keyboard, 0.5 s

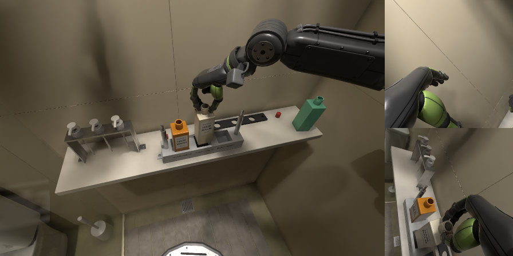R 37 330 367, -1 100 0, -87 -1 49, 16, tips 14 31 124, 23 63 125, 6 61 124, -10 43 56, -22 41 51. L -109 -121 325, 5 97 24, -20 25 -95, 96, tips 15 12 123, 21 -106 124, 4 -106 125, -13 -107 122, -28 -104 102. Base. Head 2 49. Camera 531, 0 75 66, 100 0 0

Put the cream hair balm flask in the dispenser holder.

R> a1 f9 s2 e2 x15
